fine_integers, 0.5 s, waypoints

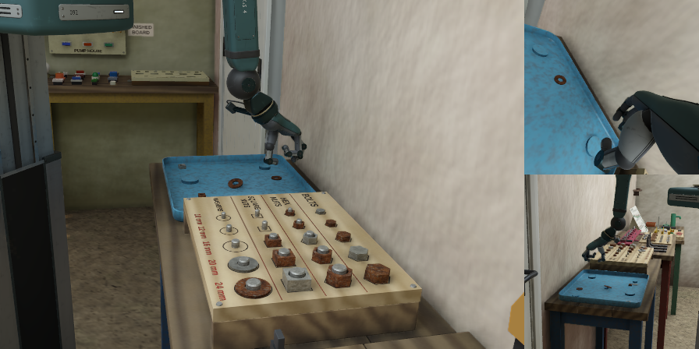R 448 348 96, 11 -7 -99, 63 77 2, 23, tips 17 20 106, 17 73 107, 7 44 74. Base. Camera 817 -826 486, -32 89 -32, 93 36 5
44785,34839,9591,10125,28360,-432,2320,1675,2034,10607,1650,7330,10724,665,4380,7369,0,0,0

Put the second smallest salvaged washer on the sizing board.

38337,49393,3408,4635,28990,-495,2344,1584,1999,10628,1614,7331,10714,667,4381,7381,21,0,3
